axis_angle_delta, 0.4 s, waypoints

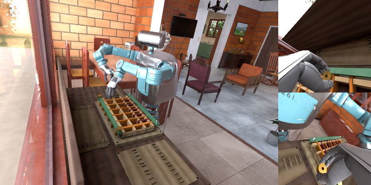R 465 -27 133, -1 0 -100, -44 90 0, 23, tips 15 27 124, 24 65 125, 6 65 125. L 519 217 124, 1 -1 -100, -74 -68 0, 23, tips 15 -27 124, 24 -65 125, 6 -65 126. Base. Camera 840 1109 586, -47 -79 -40, -88 46 13

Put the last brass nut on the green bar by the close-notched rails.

right position: -1.3 5.7 -2.1; rotation: -0.01 -0.01 1.00 22.9; gripper: 0.9; thumb: 0.1 1.0 -0.3; index: -0.1 -0.5 -0.1; middle: 0.0 -0.4 -0.2
left position: -3.2 10.1 0.0; rotation: 0.01 0.01 1.00 17.2; gripper: 0.8; thumb: -0.1 -0.9 -0.2; index: -0.1 0.4 -0.1; middle: 0.0 0.6 -0.2
base: 0.0 0.0 0.0
